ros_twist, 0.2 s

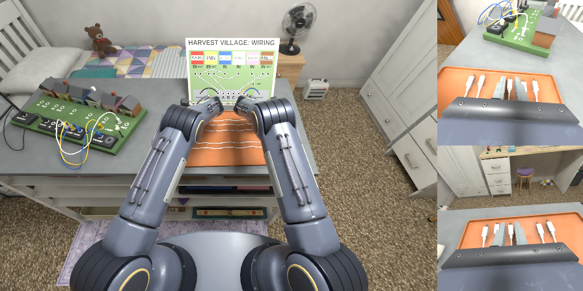R 626 -291 39, 2 -86 -51, -100 -3 0, 18. L 611 211 40, -3 86 -51, 100 3 0, 18. Base. Head 0 54. Camera 38 0 697, 58 0 -81, 0 -100 0

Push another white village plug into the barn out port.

right_twist: {linear: {x: 0.000, y: -0.001, z: -0.009}, angular: {x: 0.00, y: 0.00, z: 0.00}}
right_gripper: {position: 0.017}
left_twist: {linear: {x: 0.000, y: 0.000, z: -0.007}, angular: {x: 0.00, y: 0.00, z: 0.00}}
left_gripper: {position: 0.018}
cmd_vel: {linear: {x: 0.000, y: 0.000}, angular: {z: 0.00}}
head: {pan: 0.00, tilt: 0.00}
